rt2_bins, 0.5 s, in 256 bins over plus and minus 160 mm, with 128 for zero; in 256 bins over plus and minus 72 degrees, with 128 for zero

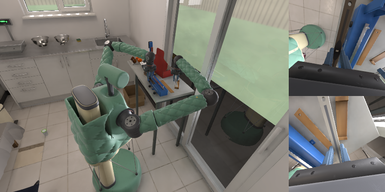R 748 -7 101, 1 0 -100, 75 -66 0, 21. L 534 138 138, 1 0 -100, 96 -29 1, 21. Base. Camera -305 -828 885, 50 62 -61, 79 -62 2

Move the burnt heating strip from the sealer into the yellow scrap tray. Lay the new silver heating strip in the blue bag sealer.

0 74 141 147 128 128 148 215 143 237 127 128 128 129 215 128 128 128
